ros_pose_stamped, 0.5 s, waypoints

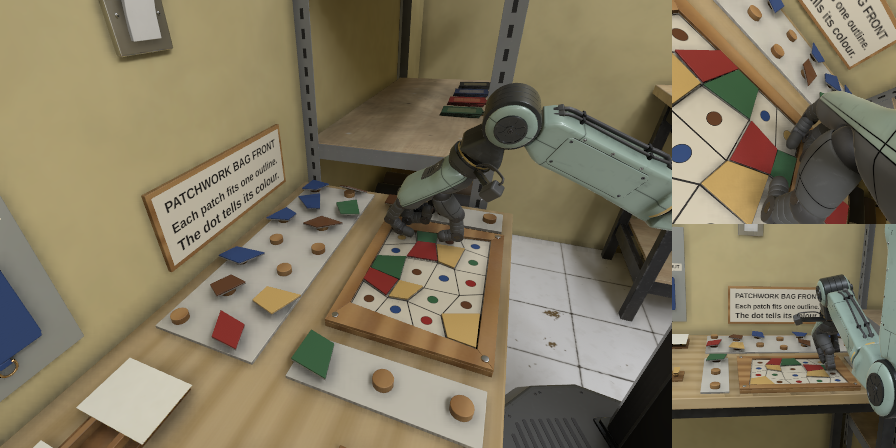R 450 -154 1, -17 -13 -98, 90 -43 -9, 26, tips 22 25 129, 22 87 131, 8 54 83, -13 48 75. Base. Camera 606 403 384, 2 -85 -53, -100 1 -4
pose: {position: {x: 0.4495, y: -0.1537, z: 0.0012}, orientation: {x: 0.840, y: 0.532, z: -0.106, w: 0.011}}
gripper: {position: 0.0262}
thumb: {thumb_x: 0.0221, thumb_y: 0.0249, thumb_z: 0.1288}
index: {index_x: 0.0222, index_y: 0.0867, index_z: 0.1306}
middle: {middle_x: 0.0080, middle_y: 0.0538, middle_z: 0.0828}
ring: {ring_x: -0.0133, ring_y: 0.0482, ring_z: 0.0748}
base: {forward: 0.0000, left: 0.0000, turn_left: 0.000}

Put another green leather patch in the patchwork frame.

pose: {position: {x: 0.4510, y: -0.1511, z: 0.0153}, orientation: {x: 0.836, y: 0.539, z: -0.106, w: 0.012}}
gripper: {position: 0.0278}
thumb: {thumb_x: 0.0219, thumb_y: 0.0229, thumb_z: 0.1287}
index: {index_x: 0.0221, index_y: 0.0898, index_z: 0.1306}
middle: {middle_x: 0.0080, middle_y: 0.0528, middle_z: 0.0888}
ring: {ring_x: -0.0133, ring_y: 0.0488, ring_z: 0.0797}
